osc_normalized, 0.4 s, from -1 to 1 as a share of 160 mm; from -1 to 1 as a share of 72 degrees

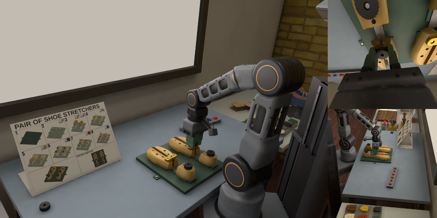R 213 -215 76, 0 0 -100, 71 70 0, 28. Base. Camera 306 690 600, 3 -92 -40, -100 -6 5

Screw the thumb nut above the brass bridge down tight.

[0.000, 0.000, 0.000, 0.000, 0.000, -0.002, 0.19, 0.000, 0.000, 0.000]
